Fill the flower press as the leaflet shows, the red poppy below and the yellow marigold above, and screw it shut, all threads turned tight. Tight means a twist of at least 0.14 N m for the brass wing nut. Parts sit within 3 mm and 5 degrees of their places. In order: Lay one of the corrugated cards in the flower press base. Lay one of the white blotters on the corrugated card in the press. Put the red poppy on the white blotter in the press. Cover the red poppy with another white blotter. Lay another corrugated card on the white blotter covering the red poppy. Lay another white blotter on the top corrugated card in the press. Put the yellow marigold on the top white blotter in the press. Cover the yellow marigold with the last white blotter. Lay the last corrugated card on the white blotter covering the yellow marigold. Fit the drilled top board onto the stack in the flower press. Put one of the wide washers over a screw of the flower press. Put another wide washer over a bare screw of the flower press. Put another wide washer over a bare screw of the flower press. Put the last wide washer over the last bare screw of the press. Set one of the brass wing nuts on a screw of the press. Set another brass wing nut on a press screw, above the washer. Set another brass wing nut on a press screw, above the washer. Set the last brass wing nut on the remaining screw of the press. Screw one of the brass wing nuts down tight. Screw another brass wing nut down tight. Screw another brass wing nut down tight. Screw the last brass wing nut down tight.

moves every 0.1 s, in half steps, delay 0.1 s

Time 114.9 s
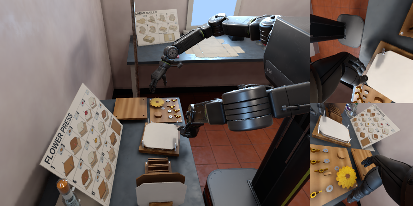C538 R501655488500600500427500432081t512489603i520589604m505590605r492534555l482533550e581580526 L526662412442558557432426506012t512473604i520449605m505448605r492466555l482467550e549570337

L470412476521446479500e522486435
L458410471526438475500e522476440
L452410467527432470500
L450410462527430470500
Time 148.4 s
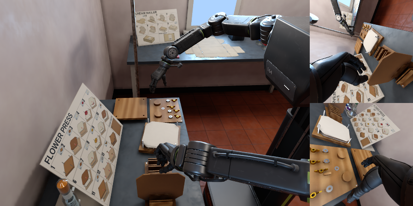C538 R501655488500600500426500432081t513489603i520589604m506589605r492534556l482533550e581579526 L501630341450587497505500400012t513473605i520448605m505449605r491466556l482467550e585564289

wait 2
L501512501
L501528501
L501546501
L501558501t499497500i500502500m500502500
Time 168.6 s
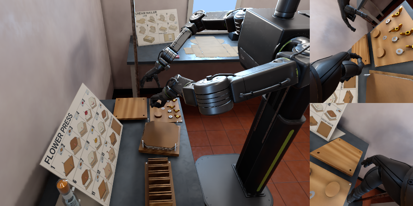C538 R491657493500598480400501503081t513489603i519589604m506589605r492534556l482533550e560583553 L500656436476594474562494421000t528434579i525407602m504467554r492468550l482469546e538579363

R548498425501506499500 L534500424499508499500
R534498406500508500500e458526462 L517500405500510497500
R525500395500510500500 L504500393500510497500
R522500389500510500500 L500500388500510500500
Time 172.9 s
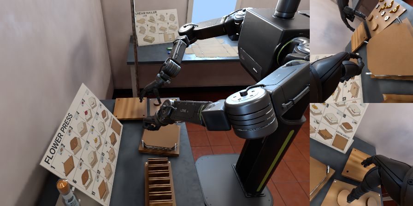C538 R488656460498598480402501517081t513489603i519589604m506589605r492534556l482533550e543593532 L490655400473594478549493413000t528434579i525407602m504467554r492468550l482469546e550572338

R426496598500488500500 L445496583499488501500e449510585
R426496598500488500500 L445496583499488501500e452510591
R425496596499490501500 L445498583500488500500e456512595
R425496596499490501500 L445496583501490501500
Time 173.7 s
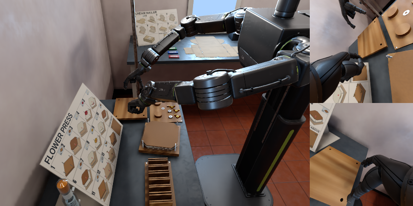C538 R465656490501598479400502505081t513489603i519589604m506589605r492534556l482533550e545585540 L473654426477594474559492419000t528434579i525407602m504467554r492468550l482469546e537576365

R485496519501498501500 L490498516499498501500
hold
L501498499
hold
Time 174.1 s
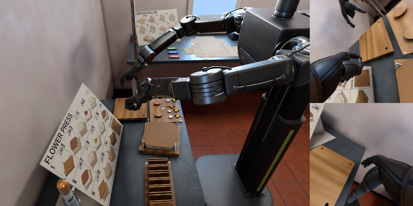C538 R461656495501598479400501503081t513489603i519589604m506589605r492534556l482533550e545585539 L470654430477594474560492421000t528434579i525407602m504467554r492468550l482469546e535577371

hold
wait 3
R504498496 L504498496
R506498495 L503498495
hold
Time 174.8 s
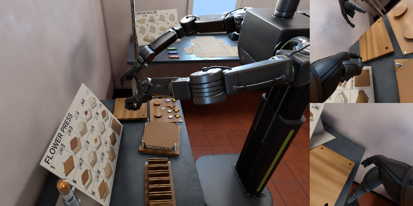C538 R461656495501598479400501503081t513489603i519589604m506589605r492534556l482533550e545585539 L470654430477594473560492421000t528434579i525407602m504467554r492468550l482469546e535577371

hold
hold
R501510499 L503510497
R501522499 L503524497
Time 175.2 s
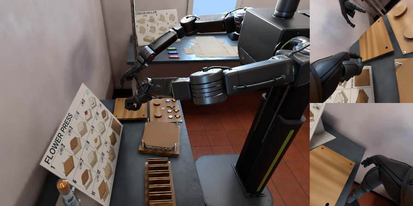C538 R461656495501598479400501503081t513489603i519589604m506589605r492534556l482533550e545585539 L470654430477594473560492421000t528434579i525407602m504467554r492468550l482469546e535577371

R500542497 L503544497501498501500
R500558497 L503558497
R502566496 L501566499
R503568497e488530468 L503568500e505544530
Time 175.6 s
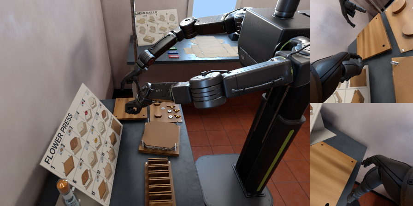C538 R461663495501598479400501503081t513489603i519589604m506589605r492534556l482533550e544588537 L470661430477594474561493421000t528434579i525407602m504467554r492468550l482469546e536581372

R503560495500498500500e489530470 L503562500
R502550493e486522469 L504552504
R502534487e490520474 L502536509
R504520483 L502520514
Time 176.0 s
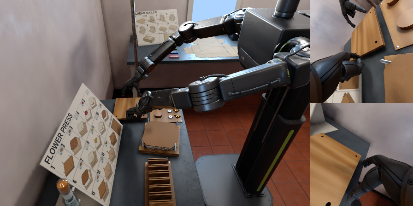C538 R461672494501598479400502502081t513489603i519589604m506589605r492534556l482533550e543592533 L469671430477594474561493421000t528434579i525407602m504467554r492468550l482469546e537587376

R506510479 L503508519
R504502478 L503502519
L503500516i500499499
R504498486 Li501499499
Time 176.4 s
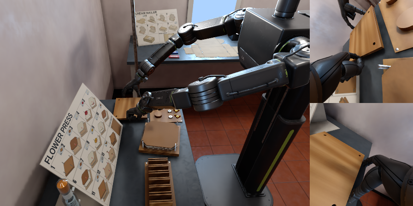C538 R461674492501598479400502502081t511489603i519589604m506589605r492534556l482533550e542594531 L469673433477594473561493421000t528434579i523411603m504467554r492468550l482469546e537590380

Ri502500500 Li502495498
Rt504500500i503500500 Li503495498
Rt505500500 Li503493497
Rt506500500i504500500 Li504491497
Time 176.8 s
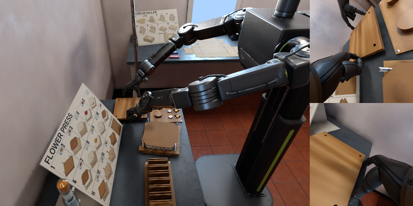C538 R461674491501598479400502502081t509490603i518589604m506589605r492534556l482533550e542594531 L469673433477594474561493421000t528434579i522415604m504467554r492468550l482469546e537590381

R502498493 Li504492498
R502494493t507500501i504499501 L505494503i505491497
R502488493i505497501 L505488503i506488495
R502472493t508500501i504496501 L505474503i506487495
R503454492i504496501 L505456503i506485494
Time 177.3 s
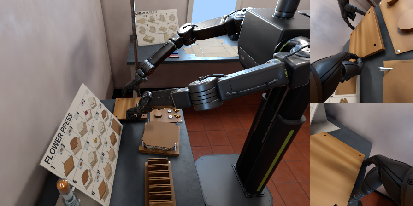C538 R461674492501598479400502502081t510490603i519589604m506589605r492534556l482533550e542594531 L469673433477594473562493421000t528434579i523415604m504467554r492468550l482469546e537590380

R508438491t508500500i504496501 L508438503i505484494
R515426492t509501501i504494502 L515426505i505484493
R527428492 L529426506i505484493
R543436494i504493502 L545434508i505483492e495454464
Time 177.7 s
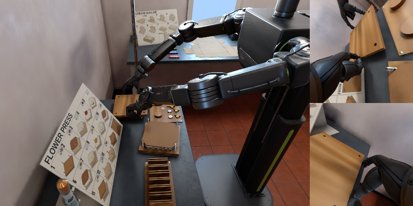C538 R461667492501598480400502502081t511489603i519587604m506589605r492534556l482533550e543590535 L470666433477593473562492422000t528434579i524414604m504467554r492468550l482469546e536585377

R564452494t509502501 L565450510i505482492e500464460
R583466494i504493502 L583466509i504481491e506478455
R599480495t509503501 L600480510e508488455
R608488495i504492502 L608486511i505481490
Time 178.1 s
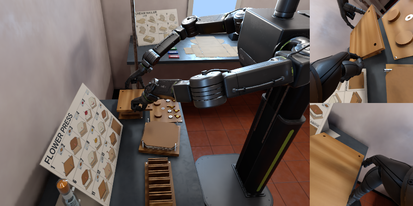C538 R469659492501598480400501502081t512488603i519586605m506589605r492534556l482533550e548587543 L478658433477593472562492422000t528434579i524413604m504467554r492468550l482469546e536579370

R614492496t509504501e554488549 L614490511i505480490
R615494494i504493501 L614492511i506481491
R607496482499500499500t510505502 L605494501i506480490
R595496469499502499500t511505502 L590494484503504500500
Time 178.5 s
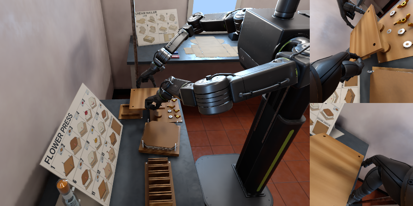C538 R485658493500598480400501503081t512488602i519584606m506589605r492534556l482533550e558585551 L494657434477593473562492422000t528434579i523412603m504467554r492468550l482469546e538579363

R577496445499504499500t510505502 L568494462501506499500
R557496423497504500500 L543494437501510499500i507480489
R541496402497506500500i505494502 L522496416501512499500e535478421
R529496388497508500500i505493502 L510496403503512500500i507479488e539470420
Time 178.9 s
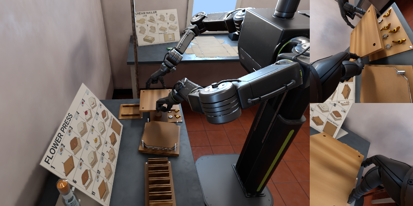C538 R498658488500598480400501505081t512489603i519583605m506589605r492534556l482533550e562586554 L506656429477593473561492421000t528434579i523412603m504467554r492468550l482469546e541580355

R523496381497510500500 L502496397503512500500i507478487e545466418
R520496378497510500500t510504501 L499494394503512500500i508478487
R520496375499508501500i505494501e436544415 L499494394503514500500i508477487
R520496375499508501500e438542408 L499494394503514500500i508477487
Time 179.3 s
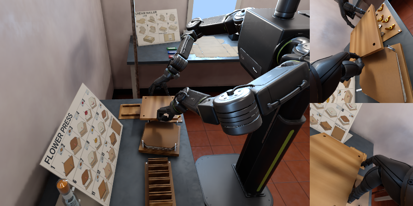C538 R502658472499598480401502510081t512489603i519583606m506589605r492534556l482533550e554593546 L506657412475593474556492418000t528434579i523411602m504467554r492468550l482469546e548576341

R520496375500508500500t511504502i505495501e439542401 L498494395501514499500
R520496375497510500500e445542396 L498494395501514499500i509477487e556472442
R519496382497508500500t512504501 L496496402503512500500e557486447
R517498392497508500500t513504501e458526401 L498498413503512500500e555494454
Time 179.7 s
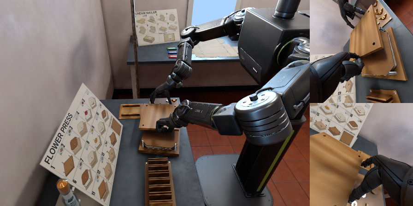C538 R504658454498598480401502516081t511490603i519584606m506589605r492534556l482533550e545599532 L505657394474594476551492414000t528434579i523409602m504467554r492468550l482469546e557571330

R514502413i506494501e464512417 L500502433i509478486e540500467
R511508434499504501500i506495501e471504434 L500506455501508501500e527504479
R507510456t514503501e479498455 L501508477
R506510473t513503501e483494469 L503506495i510477485
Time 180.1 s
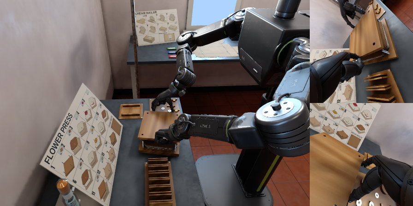C538 R506659441498598480402502520081t511490603i519584606m506589605r492534556l482533550e540602519 L504658380473594477548492413000t528434579i523409603m504467554r492468550l482469546e565570324

Ri506494501e488492484 L505504506
Rt512503500 L505500512503504500500
Li510477484
hold
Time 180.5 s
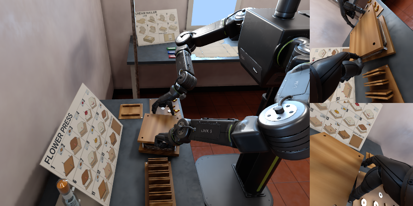C538 R506660438497598480402501521081t512490603i519584605m506589605r492534556l482533550e538601516 L504659378473593477547492412000t528434579i524409603m504467554r492468550l482469546e566572323

Ri506493502
Rt511503501i506492502 Li510478484
Rt508503501 Li510479485
Rt507503500
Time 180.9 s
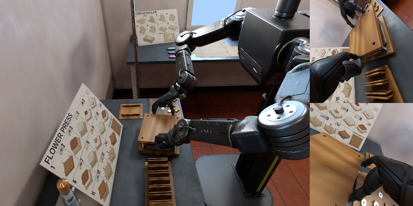C538 R506660438497598480402501521081t511490603i519584606m506589605r492534556l482533550e538601516 L504659378473593477547492412000t528434579i524408603m504467554r492468550l482469546e566571323

Rt506503500i507493501 Li509480486
Rt509503500i507494501
Rt504503501 Li507481487
Rt507503501 Li506481487
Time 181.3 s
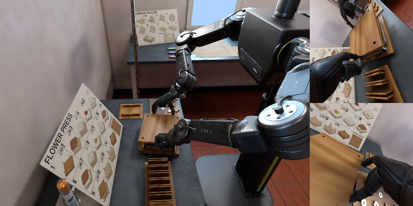C538 R506660438497598480402501522081t509491602i519584606m506589605r492534556l482533550e538601516 L504659378473593477547492412000t528434579i526409604m504467554r492468550l482469546e566571323

Rt506503501 Li505482488
Rt508502501 Li505483488
R503498492 Li504483489
R505500493i506492502e492490494 Li504484489
R505500493497498503500e491488492 L502496511503504503500i503484489
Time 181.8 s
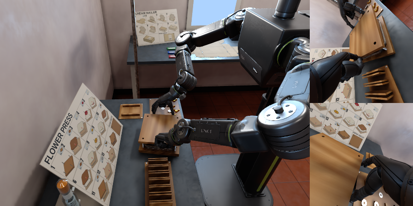C538 R506661438497598480402501522081t509491602i520585605m506589605r492534556l482533550e538601516 L504659378473594477547492412000t528434579i525411604m504467554r492468550l482469546e566571323

R506502495i506492501e491486492 L502498511501504504500i503484490
R504502496498500504500e493492493 L502502511501504504500i503482490
R506506495498498504500t504502500i505494501e496498493 L502504511501504504500i504481490
R504508496t502502500 L502506511i504480490
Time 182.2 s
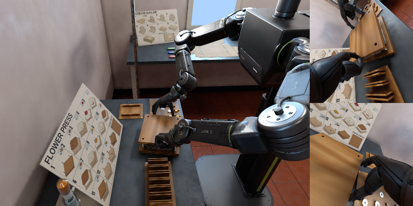C538 R506661438495598480403500522081t510492603i521583606m506589605r492534556l482533550e537599516 L504660379471593477546492411000t528434579i524415602m504467554r492468550l482469546e566572323

R503512495t505502500i504493501 L504508510i505477490
R503514495t507501500i505493501 L504512510i505476490
R503516495i505493501 L504514510i504479492
R505520493i505492502 L502518511i505478490
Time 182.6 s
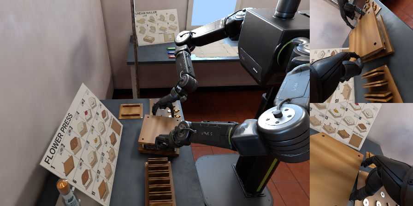C538 R506663438494598480403499523081t510493603i520584606m506589605r492534556l482533550e537600515 L504662378470593477546493411000t528434579i523411601m504467554r492468550l482469546e566574323

R503522492t502498501 L502520511
R505518493t496497501 L502518511i505480490
R505514493t496497500 L502512511
R504508499t498498500 L502506506
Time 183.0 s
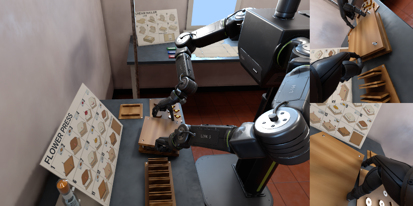C538 R506667438494598480403499523081t515491604i518583606m506589605r492534556l482533550e538602514 L504666379470593477545493411000t528434579i523409601m504467554r492468550l482469546e566577324

R505506503t498498500i508493501 L501504499
R505506509t497499500i508494501 L499502493i507482490
R506502510t496500500 L499498490i507483490
R506490510t494501500i507495501 L499486493
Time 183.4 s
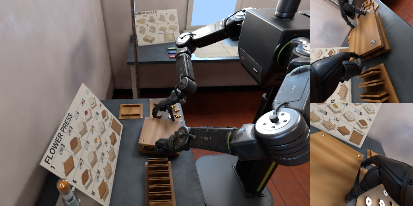C538 R506668439495598479403500523081t517488603i521582606m506589605r492534556l482533550e538602515 L503666377470593478545494411000t528434579i524404599m504467554r492468550l482469546e566577324

R505478509t493501500 L501474499i505488493
R504462507t495502500i504497500e492478509 L503460500
R504452504t500501500i503498500e491472511 L503450500i503492496
R504450504t502500501i502500500e487466509 L503450500i502494496
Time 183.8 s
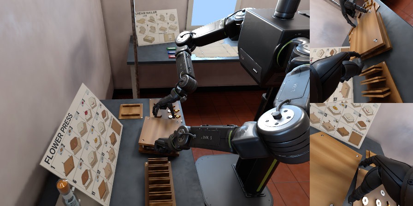C538 R507664440495598479402499522081t510490603i525578607m506589605r492534556l482533550e538601517 L503663376470593478545493411000t528434579i528396595m504467554r492468550l482469546e566574323

R501458507i497508498e488468508 L503458497i497507504
R501472504500500500500t502500500i495510498e490476504 L501472499i496510507
Ri495509498 Li496511506
Ri496504499 Li498508504
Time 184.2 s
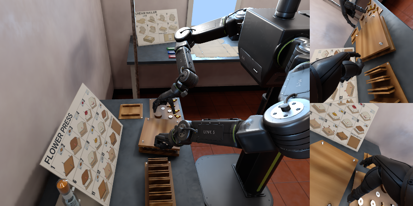C538 R507658441494598479402499521081t513490603i523587605m506589605r492534556l482533550e536596519 L503657376470593478545494411000t528434579i526399598m504467554r492468550l482469546e567569322

hold
Ri499500500 Li499503501
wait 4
R501500504 L501498504
hold
L501498504
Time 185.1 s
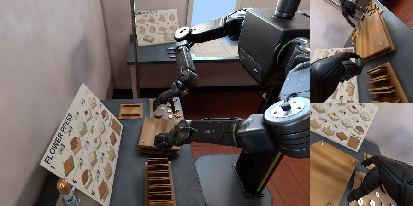C538 R507658441495598479402499521081t513490603i520589604m506589605r492534556l482533550e536596519 L503656376470593478545494411000t528434579i524407601m504467554r492468550l482469546e567568322

R501498504
hold
hold
hold
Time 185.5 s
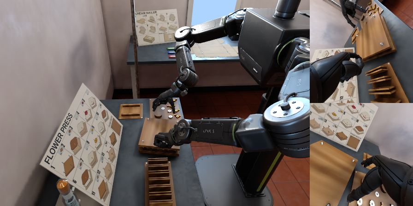C538 R507658442495598479402499521081t513490603i520589604m506589605r492534556l482533550e536595519 L503656376470593478545494411000t528434579i524407601m504467554r492468550l482469546e567569322

hold
Ri499500500m499496500
Ri497500500m499478497
Ri495500500m499457482
Ri494500499m500454462
Rm500471465
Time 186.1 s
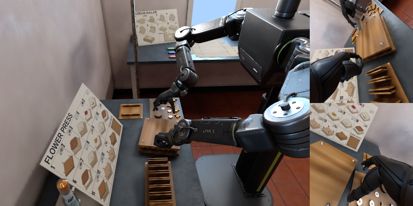C538 R507658442495598479402499521075t513490603i517589604m505566601r492534556l482533550e536595519 L503656376470593478545494411000t528434579i524407601m504467554r492468550l482469546e567569322

hold
Rm501498493
Rm501499495
hold
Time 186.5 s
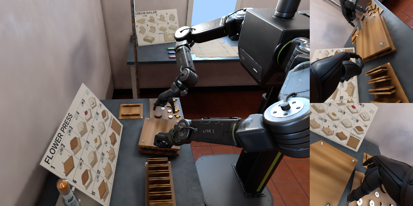C538 R507658442495598479402499521060t513490603i513589603m505537567r492534556l482533550e536595519 L503656376470593478545494411000t528434579i524407601m504467554r492468550l482469546e567569322

R501500501500494500500t500508500i500491500m500500497 L504498496501498499500e509508495
R503500503501484501500t500512497i500483491 L509494486504496496500e513502491
R505498506504468504500t500516490i500483488 L517492471509492489500e524492484
R509498510507448505500t500513488i501488489 L528486454515488484500e534482478
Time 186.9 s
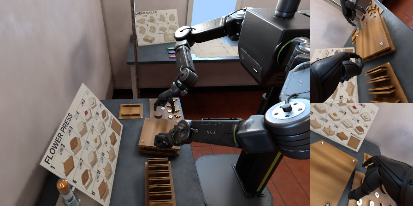C538 R507658442495598479402499519048t513497603i513579603m505536563r492534556l482533550e536595520 L503656375471593479545494411000t528434579i524407601m504467554r492468550l482469546e568569321

R511496512508434506500t500511490i501490495 L535482440518484478500e551486471
R512498513511424506500t501511495i501491499 L540482430521482476500e564500467
R512498513511420506500i500495500 L540480427523482474500e574514466
R512498513511418506500i500497500 L543480428526482475500e573518470
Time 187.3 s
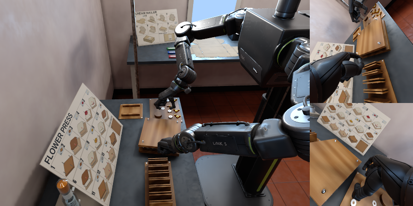C538 R508658443498598482401496487024t513513591i514563592m505536562r492534556l482533550e537590526 L508654367482597485552496414000t528434579i524407601m504467554r492468550l482469546e576567317

R512498513510418505500 L540482433524484476500
R512498513510418505500 L533484444520486480500
R513498515510420505500t499499500e487430503 L525488462514490485500
R513498515509420508500t499499500i500497499m500500499r500500499
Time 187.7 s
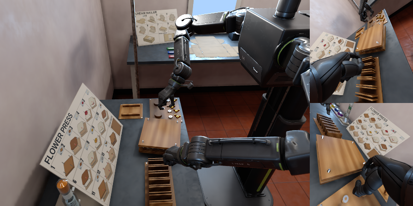C538 R510658445502599489417495445018t514518590i514560592m505536562r492534556l482533550e538582531 L515652356496600496559499419000t528434579i524407601m504467554r492468550l482469546e587570313

R513498515509420508500t499498500i500500499m500501500r499500500
R512500513510422505500t500501500i500501500m500500501r499500500
R513506515510428505500m500500501r500500501
R513516518508438503500r501500500
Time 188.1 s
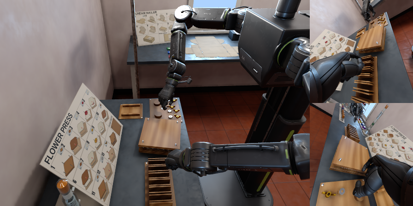C538 R512658447502600495448496414019t513517591i514560591m505537562r491534555l482533550e534570528 L516651353500600500561500421000t528434579i524407601m504467554r492468550l482469546e589570312

R516530521507452505500
R518546524505468503500
R520556522504482502500 L501496501
R519554521
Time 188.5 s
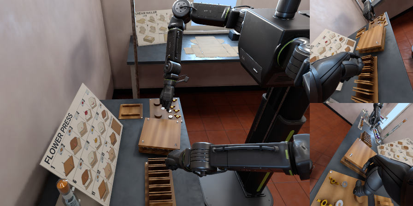C538 R514662450500600499475499403018t513518591i514561592m505537563r492534556l482533550e531563521 L516651353500600500561500421000t528434579i524407601m504467554r492468550l482469546e589570312

R513540515500496500500
R508524509
hold
hold
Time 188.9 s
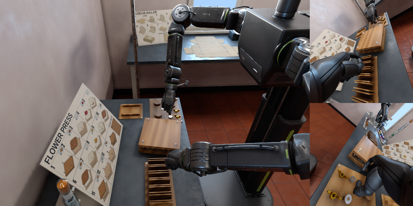C538 R516670452500600500479500402018t513518591i514561592m505537563r492534556l482533550e531569522 L516651353500600500561500421000t528434579i524407601m504467554r492468550l482469546e589570312

hold
hold
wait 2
R501510501
R501522501
